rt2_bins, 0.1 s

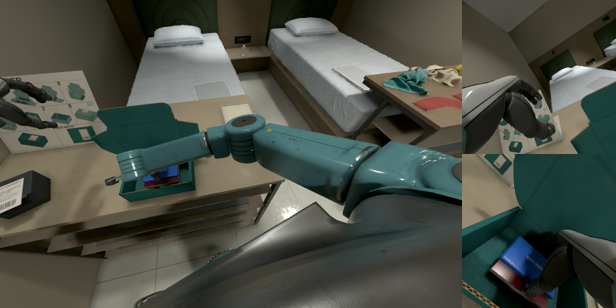R 524 71 48, 0 0 -100, 97 -26 0, 71, tips 15 4 124, 21 90 125, 4 90 125. L 613 230 323, 46 -26 -85, -87 4 -49, 57, tips 15 -11 124, 21 -83 126, 4 -83 125. Base. Head -27 53. Camera 131 -33 562, 53 -27 -80, -45 -89 0

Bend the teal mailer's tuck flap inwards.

0 128 128 130 128 128 128 67 128 128 128 128 128 128 128 128 128 128 128 128 128 128 128 103 128 128 128 128 128 128 128 128 128 128 128 128 128 128
